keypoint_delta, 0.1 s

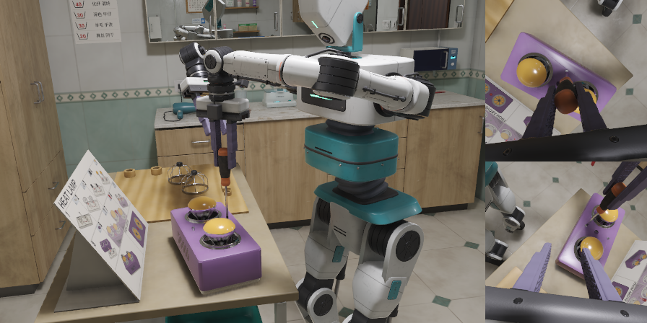R -89 318 1318, 28 82 -50, -75 -14 -65, 50. L -59 357 1127, 0 100 2, 86 1 -51, 31. Base. Camera 625, -1 30 95, 100 4 0

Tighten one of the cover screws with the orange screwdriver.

R500500500 L502500500474500525521501476 B500500500
